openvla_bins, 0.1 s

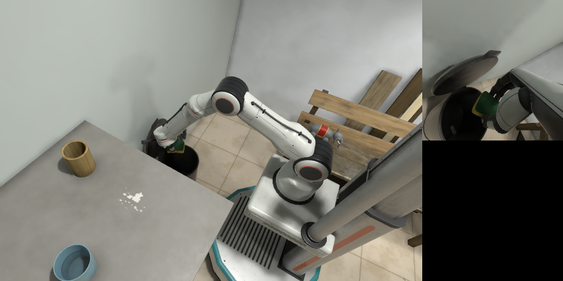R -204 20 1390, 9 58 81, -6 -81 59, 48, tips 22 27 177, 30 97 178, 6 96 178, -18 92 173, -40 93 155. Camera 1654, 12 -61 -78

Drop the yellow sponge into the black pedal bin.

129 137 144 128 128 127 63 128 128 128 128 128 128 128 128 128 128 128 128 128 128 128
